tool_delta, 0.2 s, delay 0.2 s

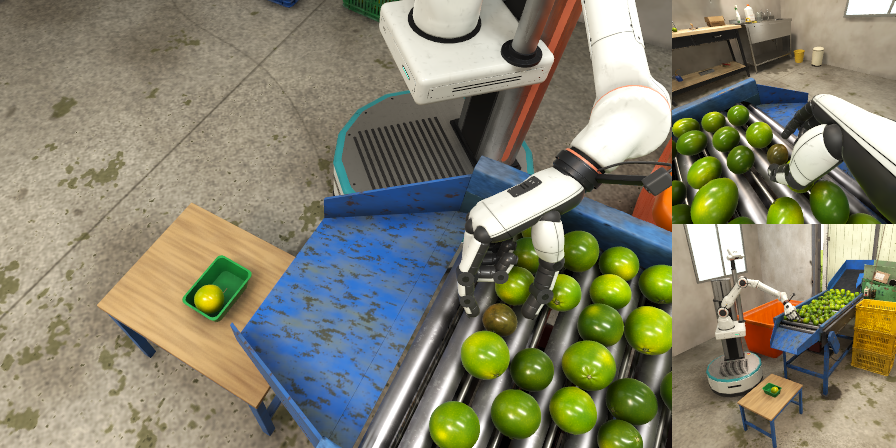R 230 648 295, -2 80 -60, -100 0 3, 35, tips 21 27 177, 22 106 178, 9 62 105, -14 57 94, -31 55 85. Camera 1139, 0 83 55, 100 0 0

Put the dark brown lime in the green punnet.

R498500505500500500499t500503500i500498500m500500501r500500500l500500500
